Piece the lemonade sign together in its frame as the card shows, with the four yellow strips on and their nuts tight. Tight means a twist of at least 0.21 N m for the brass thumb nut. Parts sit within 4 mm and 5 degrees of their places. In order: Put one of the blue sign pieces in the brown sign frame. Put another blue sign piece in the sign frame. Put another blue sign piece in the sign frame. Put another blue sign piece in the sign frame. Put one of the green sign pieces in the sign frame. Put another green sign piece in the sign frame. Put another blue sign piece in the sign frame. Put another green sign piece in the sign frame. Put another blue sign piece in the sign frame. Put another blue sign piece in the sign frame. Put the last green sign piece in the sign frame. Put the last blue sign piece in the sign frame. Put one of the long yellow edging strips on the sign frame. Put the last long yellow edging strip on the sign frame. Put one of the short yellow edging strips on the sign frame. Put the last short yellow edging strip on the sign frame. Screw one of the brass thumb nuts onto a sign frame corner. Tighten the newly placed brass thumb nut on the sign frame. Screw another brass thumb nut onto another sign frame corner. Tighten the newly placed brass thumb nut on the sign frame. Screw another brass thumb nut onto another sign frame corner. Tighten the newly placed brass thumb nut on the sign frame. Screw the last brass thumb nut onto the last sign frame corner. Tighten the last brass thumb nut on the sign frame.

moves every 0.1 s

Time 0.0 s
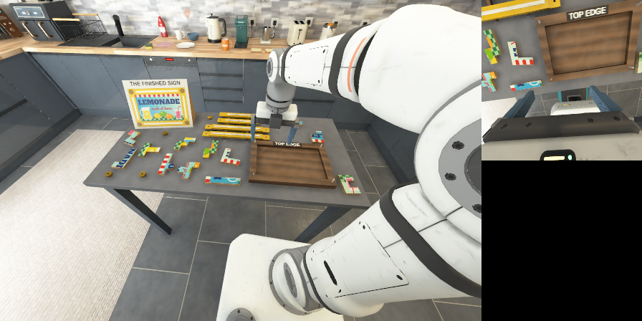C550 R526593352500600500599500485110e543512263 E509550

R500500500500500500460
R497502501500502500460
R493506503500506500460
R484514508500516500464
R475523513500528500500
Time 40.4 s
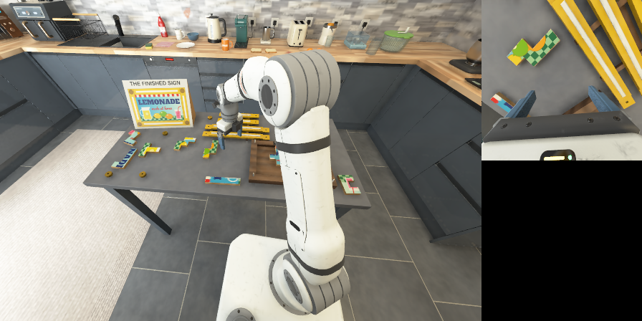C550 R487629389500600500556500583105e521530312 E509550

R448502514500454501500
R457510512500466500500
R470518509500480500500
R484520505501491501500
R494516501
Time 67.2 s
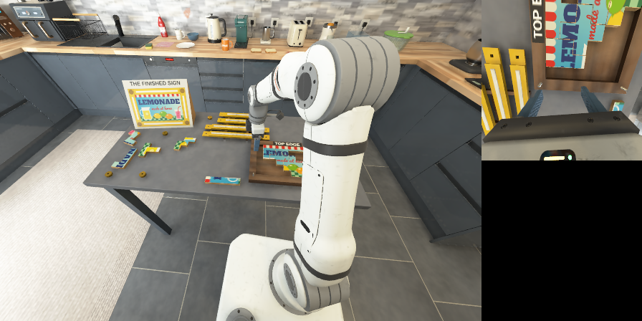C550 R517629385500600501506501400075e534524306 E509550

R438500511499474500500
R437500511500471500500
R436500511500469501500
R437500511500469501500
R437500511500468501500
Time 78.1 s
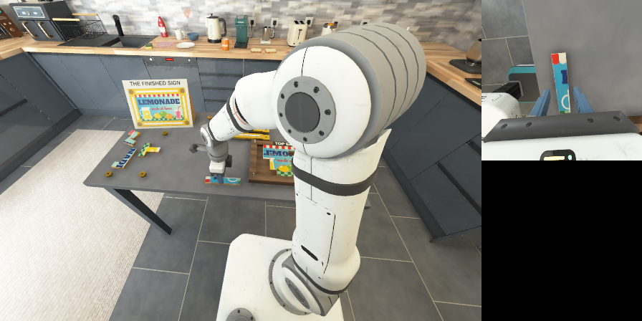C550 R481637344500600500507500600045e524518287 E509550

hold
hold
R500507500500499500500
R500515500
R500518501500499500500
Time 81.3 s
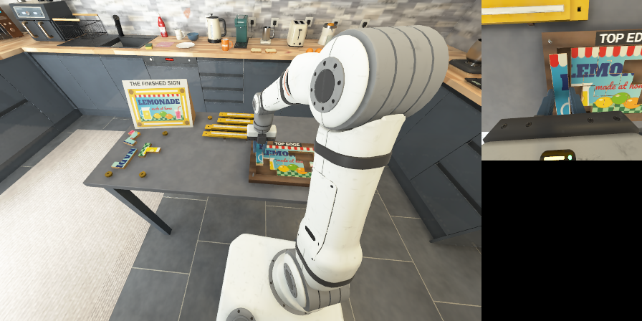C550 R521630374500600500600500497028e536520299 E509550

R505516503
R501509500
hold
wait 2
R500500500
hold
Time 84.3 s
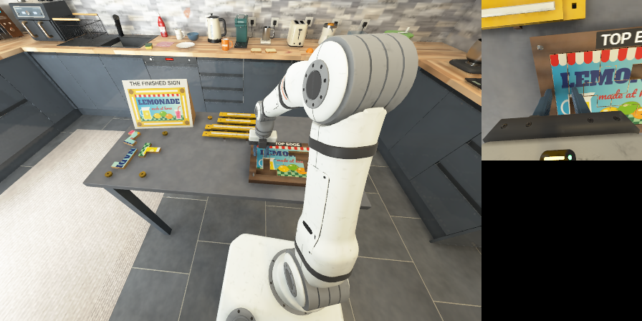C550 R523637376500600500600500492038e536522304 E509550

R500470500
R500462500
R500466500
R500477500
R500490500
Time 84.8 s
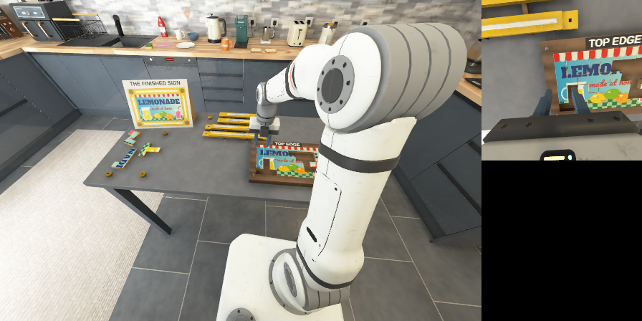C550 R523622376500600500600500492038e538519296 E509550

R500497500
hold
hold
B498500503
B494500511
B488500524
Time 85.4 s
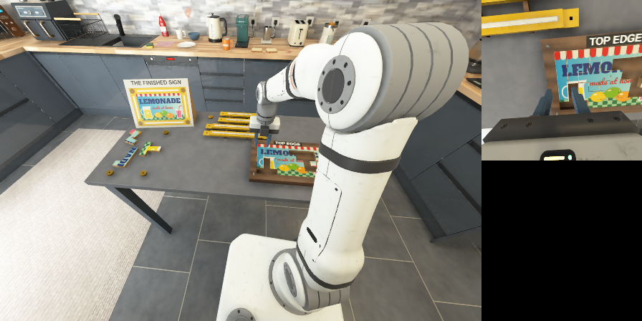C550 R523622376500600500600500492038e538519296 E509550

R499499499 B481500539
B474500554
R499500499 B469500569
R499500499 B464499583
R499499499 B460499596
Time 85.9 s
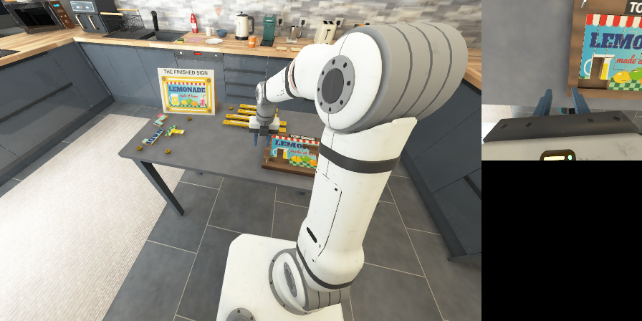C550 R523622376500600500600500492038e539519298 E509550

B457499607
R499500500 B456498615
B456497624
B457497627
B458497627
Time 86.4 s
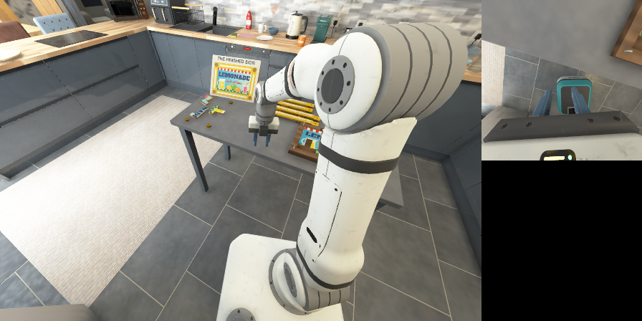C550 R522622376500600500600500492038e538519296 E509550

R500500500500499500500 B459495626
R501499499 B463496618
R499501501500500500500 B468496609
R500502502 B471494592
B477495574
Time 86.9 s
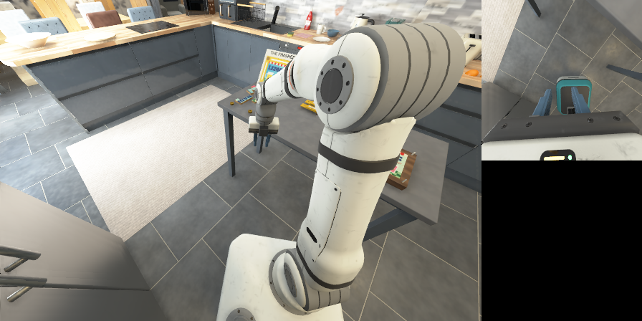C550 R522622376500600500600500492038e538519296 E509550

B485497556
R499503503 B490495537
B496495523
R502499500 B505496523
B514496534
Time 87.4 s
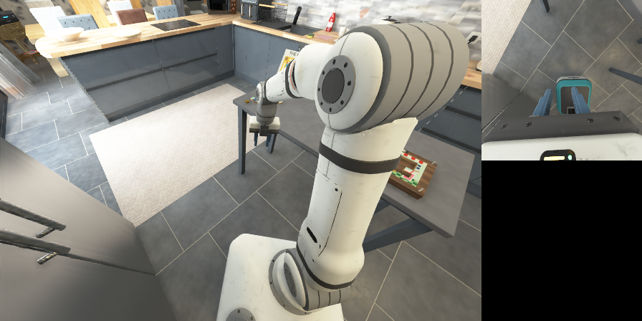C550 R523622376500600500600500492038e538518295 E509550

B523496552
B531498572
R498500501 B538500592
B544502608
R499500500 B549505618
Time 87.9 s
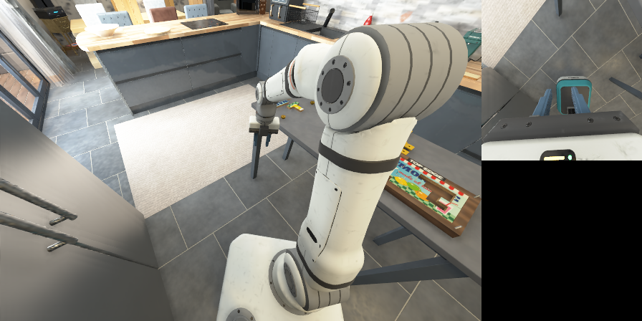C550 R522622376500600500600500492038e538519294 E509550

B551508623
B550509621
B547511612
B543515594
B536517570
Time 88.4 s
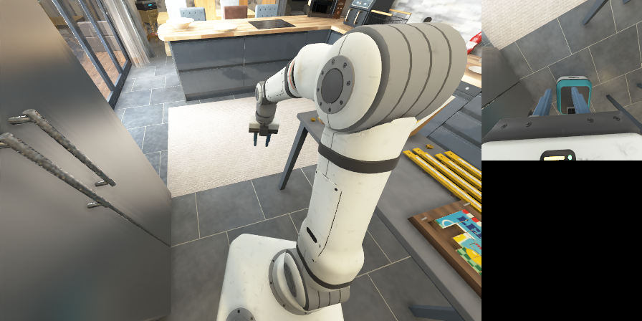C550 R522622376500600500600500492038e537519296 E509550

B525518549
R502498497 B515520524
B506524498
R501501501500501500500
R501499499
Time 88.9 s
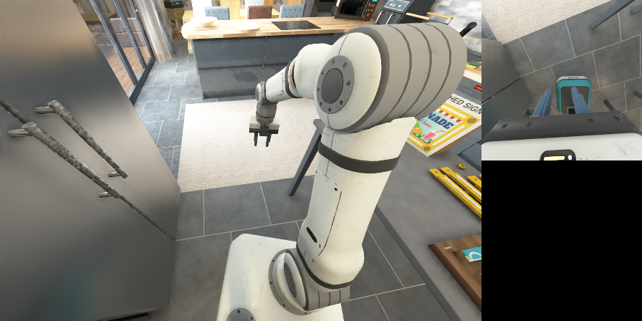C550 R523622376500600500600500492038e537519296 E509550

hold
hold
hold
hold
hold
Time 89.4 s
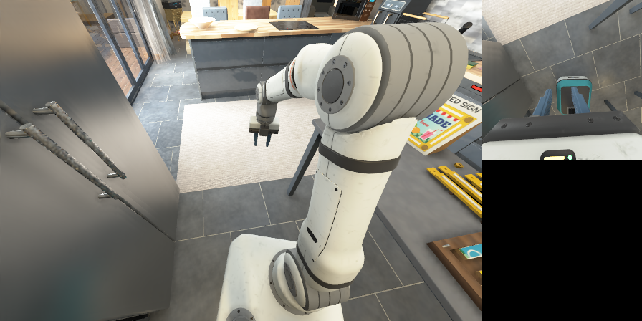C550 R523622376500600500600500492038e538519296 E509550

hold
B503500496
B509500484
B512500475
B511500470
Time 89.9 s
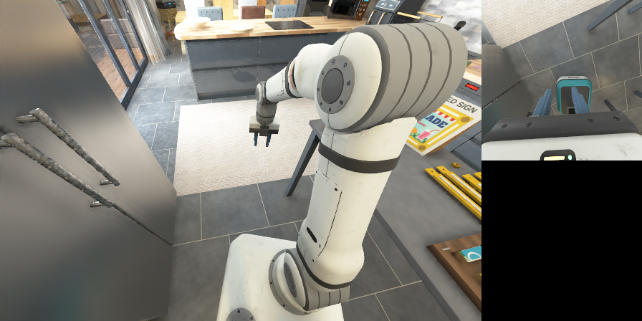C550 R523622376500600500600500492038e537519295 E509550

R500499499 B506500472
B503499476
B505498474
B510498466
B515497454
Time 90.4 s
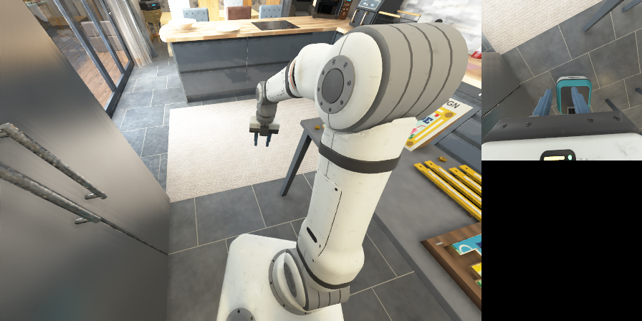C550 R523622376500600500600500492038e537519295 E509550

R501500500 B520497440
B524496427
B527495416
R500500500 B530494405
R501500500 B533492398
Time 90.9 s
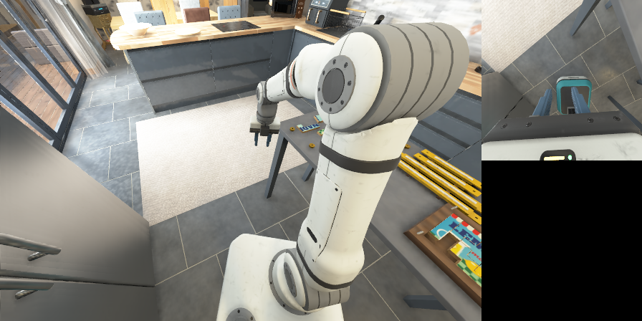C550 R524621376500600500600500492038e536518294 E509550

B534491395
B533491394
B535486405
B537483416
B532486417
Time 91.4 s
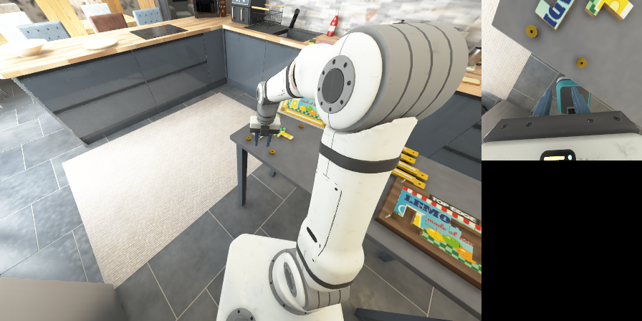C550 R523622376500600500600500492038e536519293 E509550

B533481428
B530478440
B525479442
B521476452
B517474466
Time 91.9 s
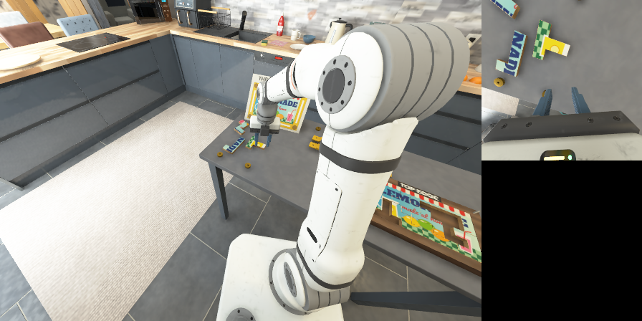C550 R523622376500600500600500492038e537519294 E509550

B510473472
R497499498 B506471485
B502470499
hold
hold
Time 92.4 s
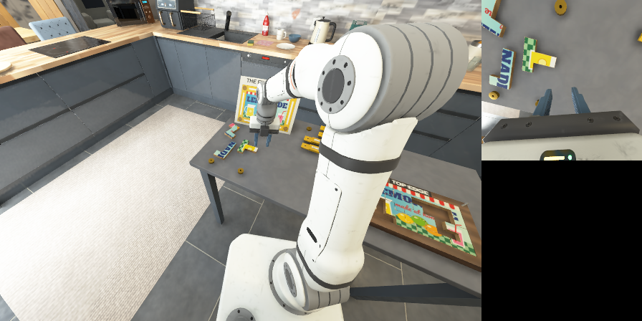C550 R523622376500600500600500492038e538519295 E509550

hold
hold
hold
hold
hold
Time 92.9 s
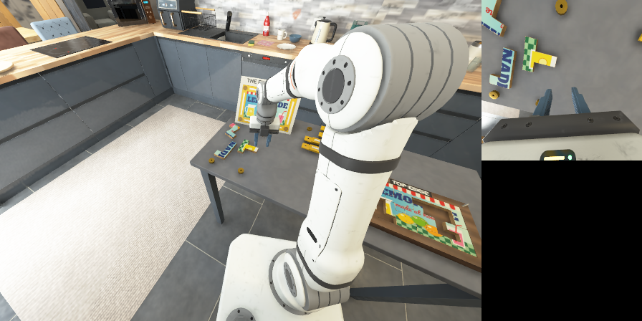C550 R523622376500600500600500492038e538519296 E509550

hold
B500500500 E494500
E473500
E443499
R501499499 E417499
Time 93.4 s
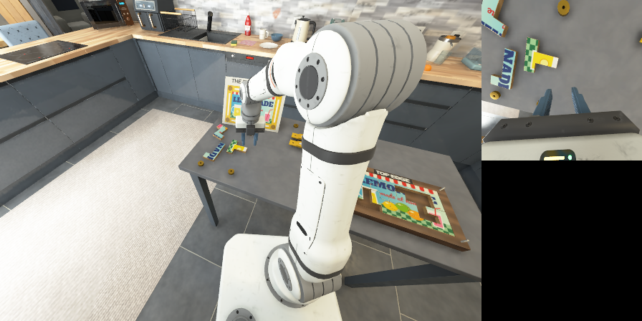C550 R503622378500600500600500505038e529519300 E501550

R502499500 E408498
R502500501 E421499
R502500500500501500500
hold
hold
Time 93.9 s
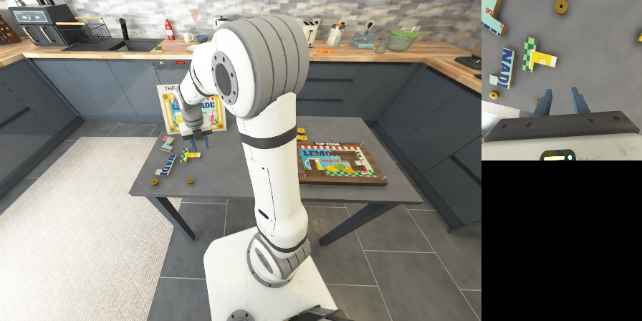C550 R458622371500600500593500536038e506519305 E482550

hold
hold
hold
hold
R494501503500495500507
R488501507500488500500
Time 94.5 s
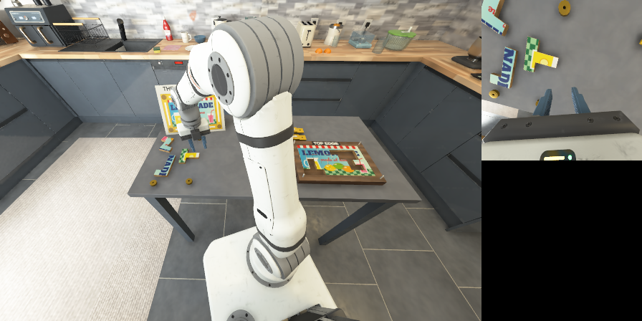C550 R455622372500600500591500541038e505519306 E482550

R477503514500476500500
R469504519500464500500
R464505521500455500500
R464505521500450500500
R466504520500448501500
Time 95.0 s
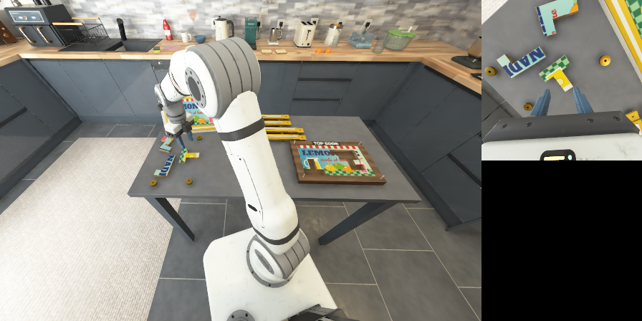C550 R440624381500600500546500589045e494526316 E482550

R467504519500448501500
R468504519500448501500
R468505519501448500500
R467505519501448500500
R465504520500448501500
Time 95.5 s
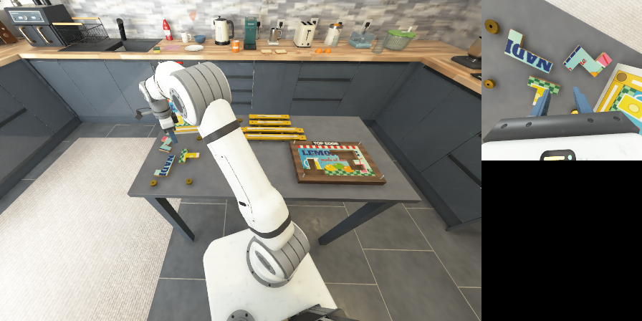C550 R421627392500600500444500583045e482538326 E482550

R463505522500449501500
R462508523500452500500
R467515519500464500500
R476522514500478501500
R488521508501490501500
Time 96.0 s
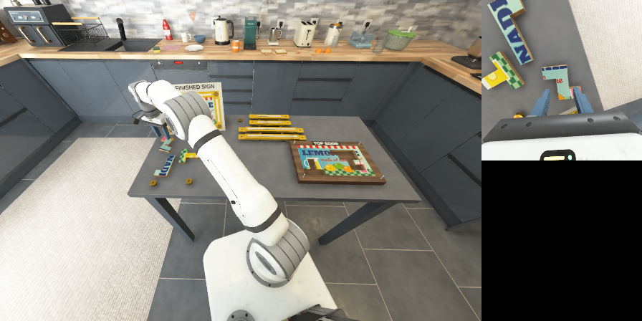C550 R404634401500600499405501532045e469557336 E482550

R496516503
R499507500
R500502500
hold
hold
R501506497
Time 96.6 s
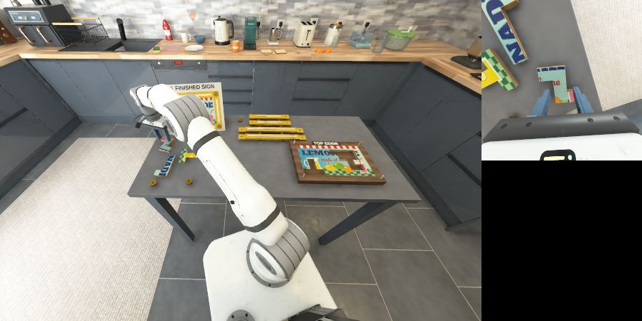C550 R403637402500600500405500531045e468559337 E482550

R502513495
R502516496500499500500
R501515498
R500509499
hold
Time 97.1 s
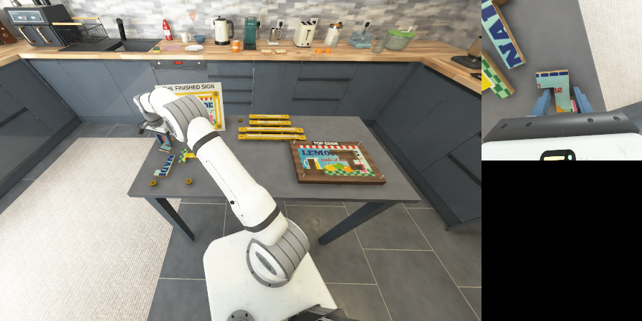C550 R404644400500600500405500530045e467559337 E482550

R500500500
R500500500500500500460
R500500500500500500460
R500500500500500500460
R500500500500500500460
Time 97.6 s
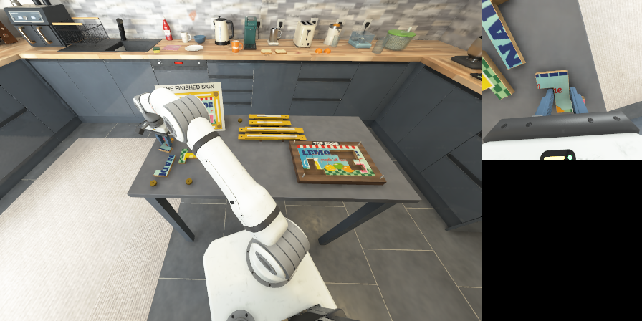C550 R404644400500600500405500530029e467560337 E482550

R500500500500500500467
hold
hold
hold
R501492500
R501483500
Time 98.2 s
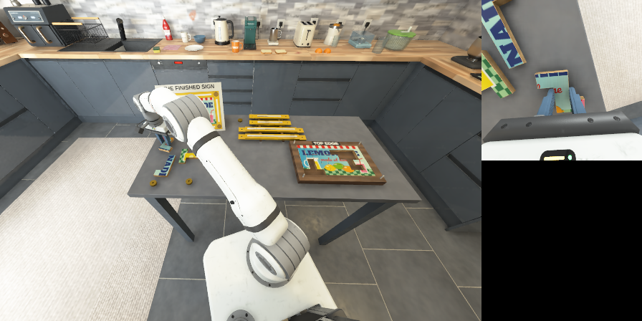C550 R404642400500600500405500530028e467559337 E482550

R505470499
R512462498500501500500
R528466495499505500500
R543476493499510500500
R555488491500515500500
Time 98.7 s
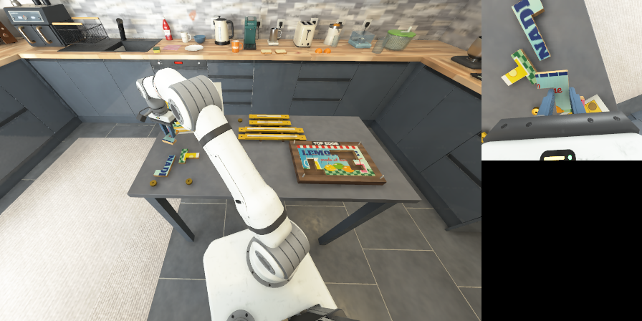C550 R418627398499600500408500540028e476546332 E482550

R560495490500517500500
R562499490500519499500
R563500490500520499500
R563500490499521499500
R563499490499523500500
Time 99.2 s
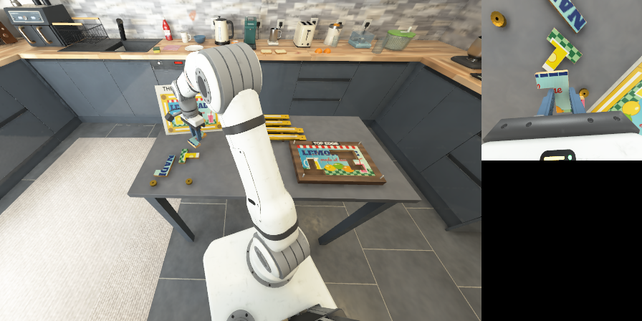C550 R452627393499600500429500571028e496530324 E482550

R562499490500524499500
R562499490500525499500
R562500490500525499500
R562500490500526499500
R562499490500527499500
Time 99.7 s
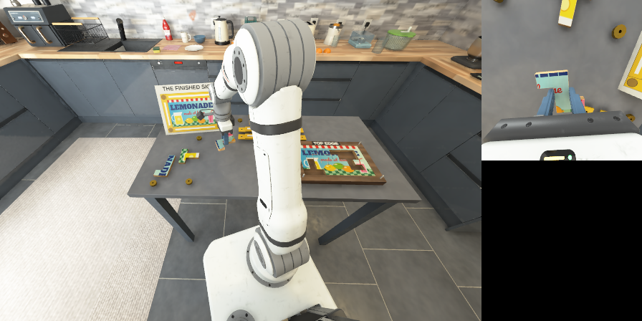C550 R486627388499600500470500595028e512521314 E482550

R562499491500527500500
R563500491499527500500
R563500491499527499500
R562500491500528499500
R562500490500528499500
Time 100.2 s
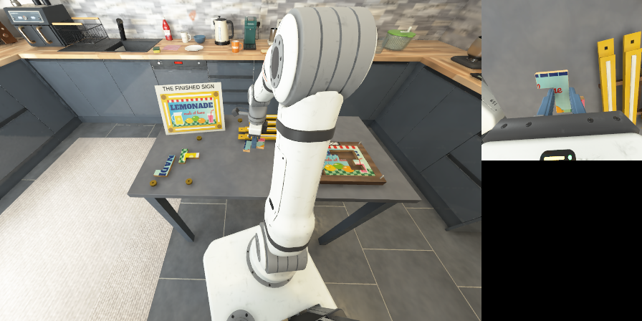C550 R519627383499600500521500598028e524517307 E482550

R563499490500528499500
R563499491499528499500
R563500491499527499500
R563500492500527499500
R563499492500527499500
